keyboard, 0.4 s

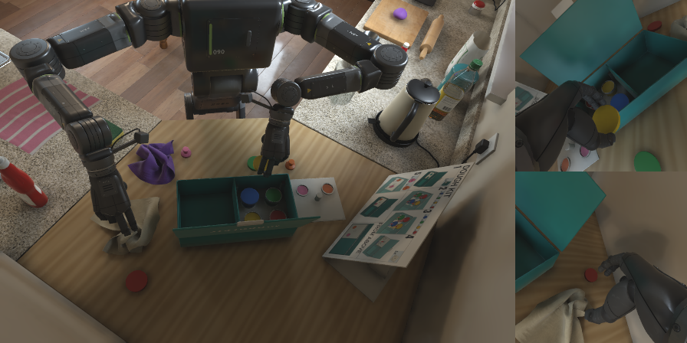R -229 806 352, 1 100 -1, 39 -1 -92, 74, tips 15 2 125, 24 91 126, 6 91 125, -10 40 66, -21 39 60. L 120 835 549, -9 100 0, 3 0 100, 52, tips 15 -10 125, 24 -77 126, 6 -77 126, -10 -43 56, -22 -42 51. Base. Camera 988, 10 85 52, 99 -12 0

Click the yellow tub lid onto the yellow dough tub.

L> a7 r4 s40 q15 x15
